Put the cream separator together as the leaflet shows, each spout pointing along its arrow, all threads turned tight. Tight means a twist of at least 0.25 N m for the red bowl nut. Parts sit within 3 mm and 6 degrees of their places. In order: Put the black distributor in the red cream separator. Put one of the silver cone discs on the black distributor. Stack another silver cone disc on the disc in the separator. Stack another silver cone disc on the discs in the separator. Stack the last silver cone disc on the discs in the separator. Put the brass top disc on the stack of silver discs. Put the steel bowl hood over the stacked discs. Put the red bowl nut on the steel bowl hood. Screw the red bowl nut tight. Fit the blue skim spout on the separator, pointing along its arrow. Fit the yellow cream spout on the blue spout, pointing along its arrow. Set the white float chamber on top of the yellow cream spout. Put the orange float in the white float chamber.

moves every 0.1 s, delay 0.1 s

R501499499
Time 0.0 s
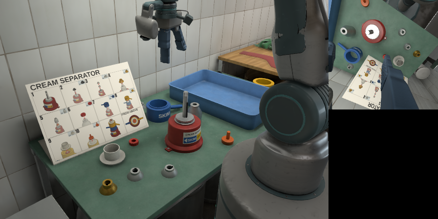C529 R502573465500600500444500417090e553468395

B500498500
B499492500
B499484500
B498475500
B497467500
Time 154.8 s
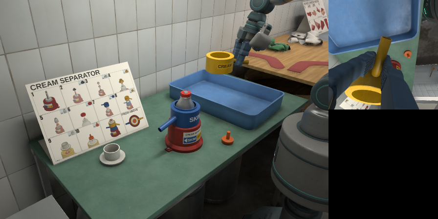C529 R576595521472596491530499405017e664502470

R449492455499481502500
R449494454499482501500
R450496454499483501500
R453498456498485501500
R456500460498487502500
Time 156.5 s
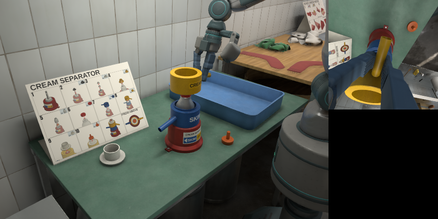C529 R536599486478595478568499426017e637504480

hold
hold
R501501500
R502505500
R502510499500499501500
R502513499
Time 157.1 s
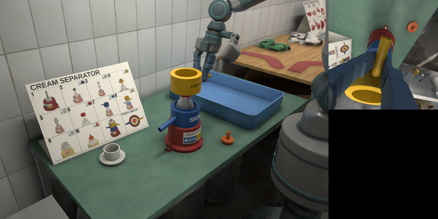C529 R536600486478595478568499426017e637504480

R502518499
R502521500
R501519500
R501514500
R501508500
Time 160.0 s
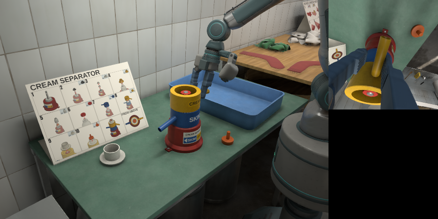C529 R536616486478595478568499426036e630505482

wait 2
R502497499
R503493499
R503483499
R501471499
R499457499
R497447498500499500540
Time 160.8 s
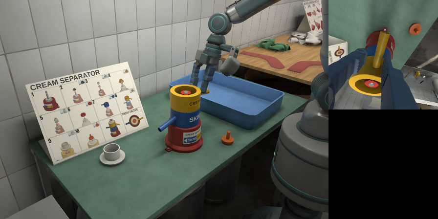C529 R537609486477595478568499426036e634505481

R490442493500500500540
R480446486500500500540
R465468476499504501540
R453494468498507502500
R446514465498510502500
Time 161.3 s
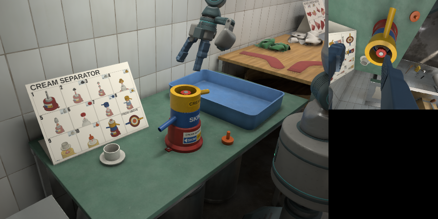C529 R527586479476595479565499424081e635504479

R445521466498512503500
R446525468498514504500
R446527470497515505500
R447528472497516505500
R448531473498516505500
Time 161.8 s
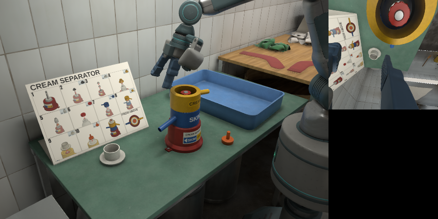C529 R499598463468593482547499412082e614511476

R449534473498516505500
R451538473498516506500
R454541474499516506500
R457542475499516505500
R459543476499514505500
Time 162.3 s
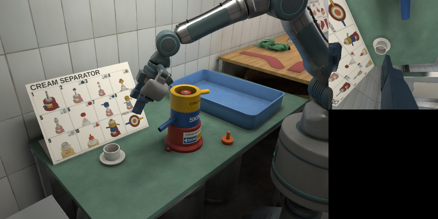C529 R474616450458590491521500402082e593525468

R462544477499513505500
R469542480500511504500
R476537484500508503500
R485531490500505503500
R492525495500503502500
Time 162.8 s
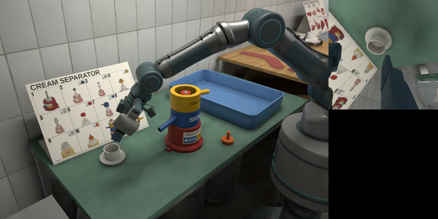C529 R458636440453588499502500400082e577543459

R497514498
R500505500
R502500500499500501500
hold
hold
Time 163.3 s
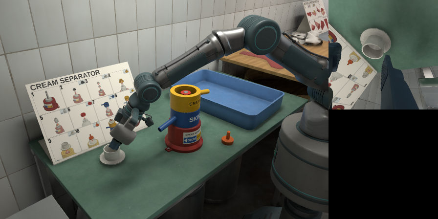C529 R456642439451587500500500400082e574548458

hold
R500502500
R499506500
R498510500501500500500
R497512499
R497516499
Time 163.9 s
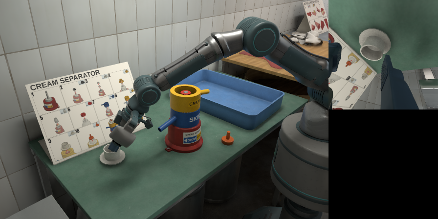C529 R455645439451587500500500400082e573550457

R497518500500499500500
R497515501
R498511501
R499506500
R500503501
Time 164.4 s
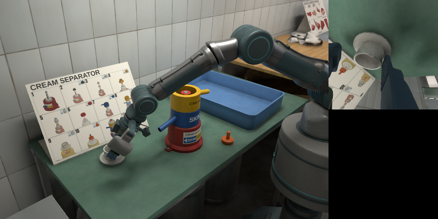C529 R453653439452588500501501400082e569556457

R501502502
R501501503
hold
hold
R502498500500500500471
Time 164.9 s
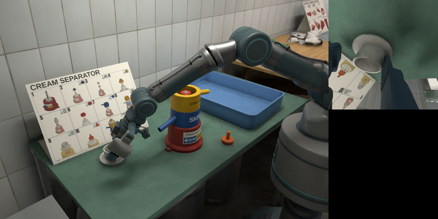C529 R453655439452587500501500400082e569557457

hold
hold
hold
hold
hold
R501499501500500500493
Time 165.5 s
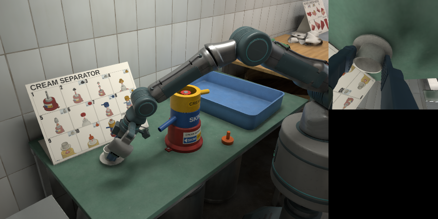C529 R453655439452588500501501400057e569557457

R501498501500500500504
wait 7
R502498500
hold
hold
R502488500
R502476500
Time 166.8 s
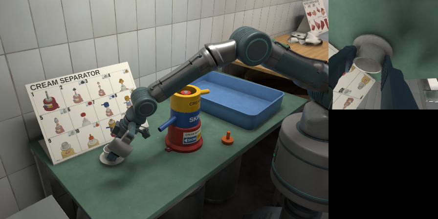C529 R453655440452588500501501400057e569557457

R503461501
R505452502
R510443505
R515438507
R523437510500501500500
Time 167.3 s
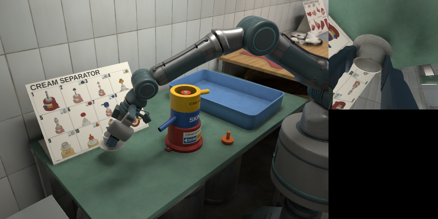C529 R455633441451587500501500400057e577543459

R530440513
R539446516
R545452518
R549457519
R552460520
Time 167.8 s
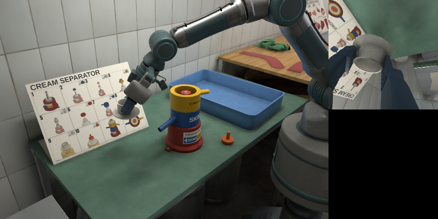C529 R470609447451587500501500400057e593526464

R554463520
R555464519
R557468519
R558473520500500499500
R557484522
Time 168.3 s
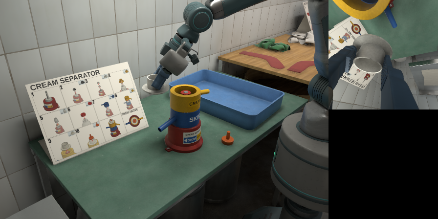C529 R496590456451587500501500400057e619509470

R553493522
R544504519
R533511516
R519516509
R508517504
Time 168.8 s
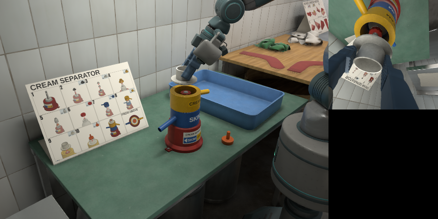C529 R520588466451587500501500400057e642503474

R502511500
R501504500
hold
hold
hold
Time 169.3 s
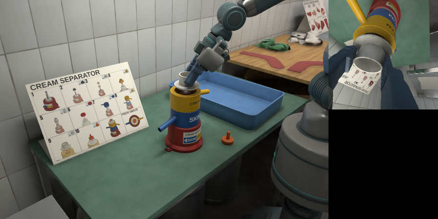C529 R521593467452588500501500400057e642503474

R501499501
R500501501
R500502501500500501500
R500504501
R500504501
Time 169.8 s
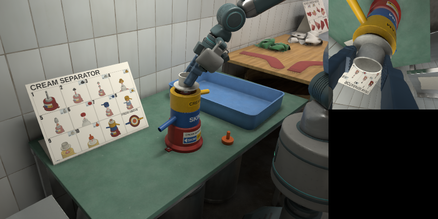C529 R521594467451587500501500400057e641503474

R500504501
R501503501
R502503501
R502504500
R501504500
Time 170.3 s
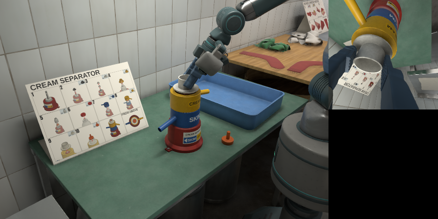C529 R521597467451587500501500400057e640503474

R501504500
R501504500
R502503500
hold
hold
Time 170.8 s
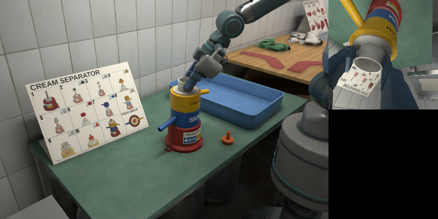C529 R521599467451587500501500400057e639503474

hold
R502500500499500500518
hold
hold
hold
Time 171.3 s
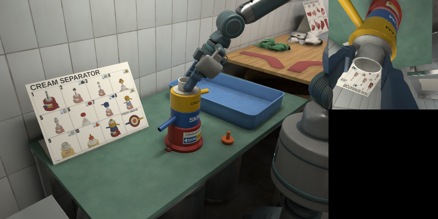C529 R521599467451587500501500400067e639503474

R501498501500500500500
hold
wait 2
R502497499
R502493498
R502484498
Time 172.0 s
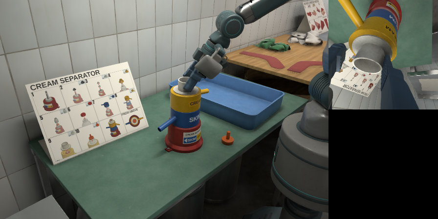C529 R521599467451587500501500400076e639503474

R503475500
R509468501500502500500
R519469501500506499460
R534490500500513498460
R545515500500519497460
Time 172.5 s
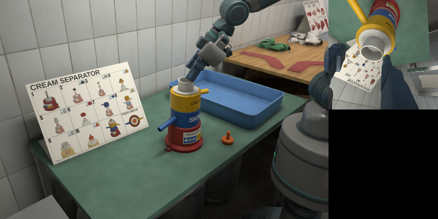C529 R524588467452588501497500400076e646502474

R548534500499524497460
R544539501499526497480
R540542502498527496500
R538544503498528496500
R536546504497528496500
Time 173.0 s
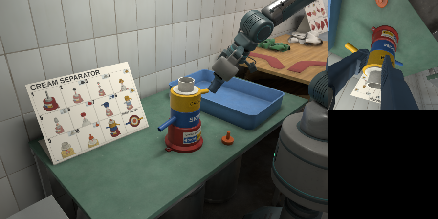C529 R545602467460590518459500409032e654502474

R533548505497527496500
R529548505497525497500
R525546504498523497500
R520542503498519498500
R515537502498515498500
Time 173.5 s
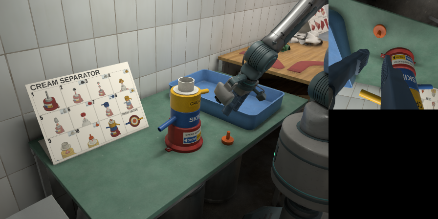C529 R560626470476593529423500436032e643503471

R509531501498510499500
R505524501499505500500
R502513500
hold
R502499500500500500500
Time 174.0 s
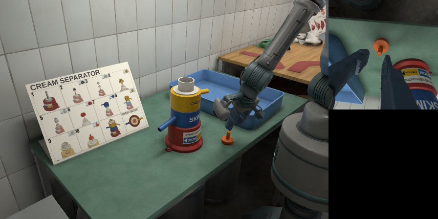C529 R564641470482593531414500449032e631505467

hold
hold
hold
R501502502
R500507503
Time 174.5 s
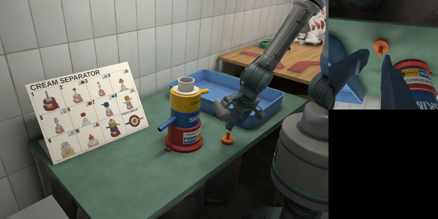C529 R564641470482593531414500449032e631505467

R500512504
R499515505
R500514505
R500512503
R501508502
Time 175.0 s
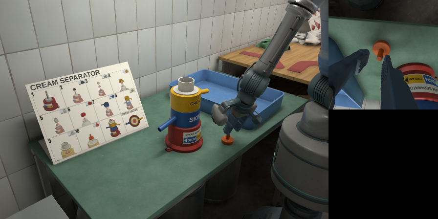C529 R563648472482593531414500449032e625507466

R500506502
R501503502
R503502502
hold
hold
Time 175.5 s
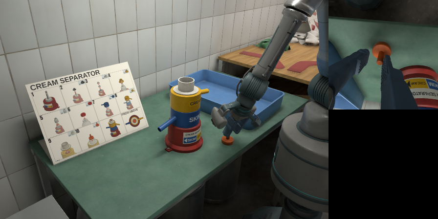C529 R563651473482593531414500449032e622509466

hold
R501499500500501500477
hold
hold
hold
hold
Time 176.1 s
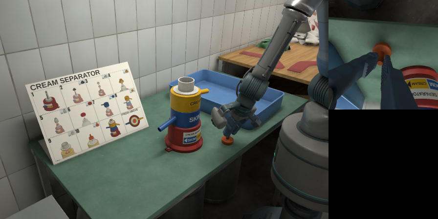C529 R563651473482593531414500450012e621509466

hold
R501498500500500500496
hold
hold
hold
R501489501
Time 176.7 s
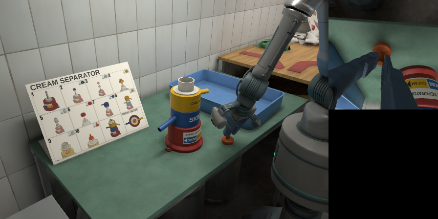C529 R563651473482593531414500450012e622509466

R501477501500499501500
R501462500500496501500
R500452500501492500500
R497442499500486500500
R495437499500481500500
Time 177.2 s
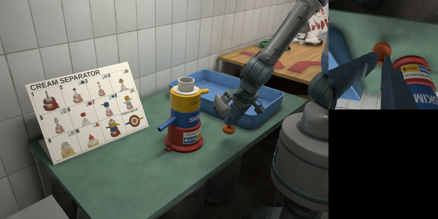C529 R563635473479593530418500443012e635504469

R493434500500477501500
R490435499501475501500
R484437499500474501500
R478439499500473500500
R471442499500473500500
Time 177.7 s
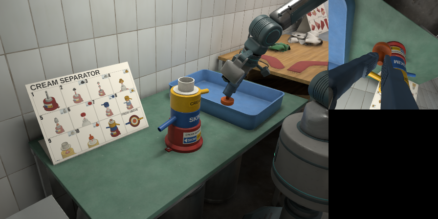C529 R556600472468593516452498413012e663502476

R465446499500473500500
R459450499500474501500
R454454499500476501500
R451464500500479501500
R450476501500483501500
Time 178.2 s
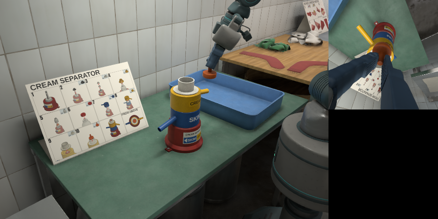C529 R538578472464593502489498401012e657502475

R455492502500490501500
R465504502
R481513502
R494516501
R502511501
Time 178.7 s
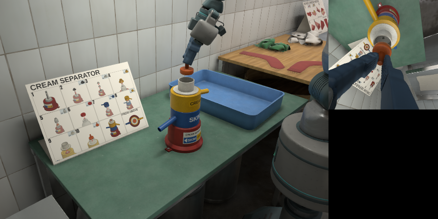C529 R520578473464593497501498400012e638503475

R503504500
hold
hold
hold
R501501501501500500500
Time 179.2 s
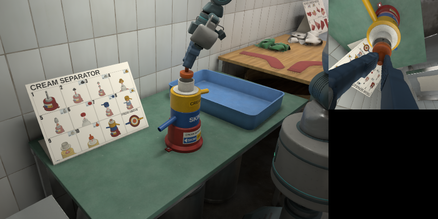C529 R520580473463593497501498400012e638503475

R501504501
R502508500
R502511500
R502513500
R501515501
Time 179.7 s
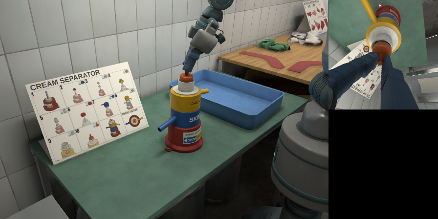C529 R520584473463593498501499400012e637504475

R502515501
R502515501
R502511500
R502508500
R501504500
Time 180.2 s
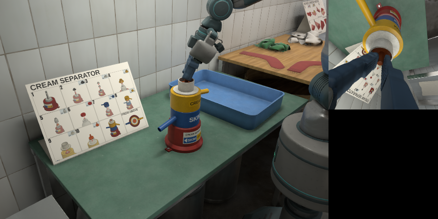C529 R520591473463593498501499400012e636504475

R501503500
hold
hold
R502500500500501500510
R502500500500501500509
hold
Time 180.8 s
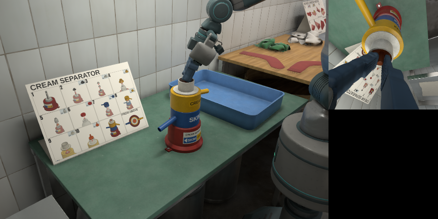C529 R520593473463593498501499400012e635504475

hold
hold
hold
R502498501
hold
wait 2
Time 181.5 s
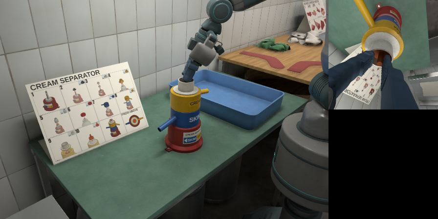C529 R520593473463593499500499400021e635504475

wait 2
R502497499
R502493498
R502483499
R503474500
R512467500
R526466500500500500539
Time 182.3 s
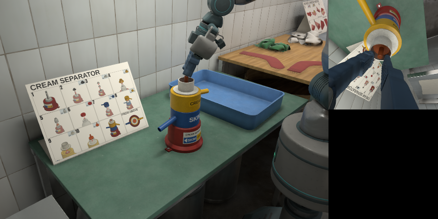C529 R521586472463593499500499400021e637504475

R542469500
R553477500
R554484500
R548486500
R540488500
